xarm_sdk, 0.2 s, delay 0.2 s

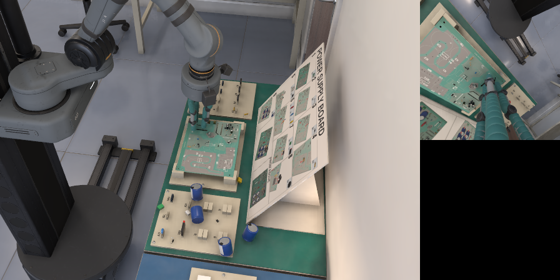R 481 51 851, -8 7 -99, -100 0 8, 20. Base. Camera 655 -861 1775, -10 67 -73, 99 15 0
arm.set_servo_cartesian([480.5, 51.4, 850.7, 175.6, 3.8, -90.1])
arm.set_gripper_position(132)
base.move(0.0, 0.0, 0.0)

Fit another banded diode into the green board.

arm.set_servo_cartesian([481.4, 52.5, 848.9, 175.7, 3.8, -90.1])
arm.set_gripper_position(120)
base.move(0.0, 0.1, 0.0)
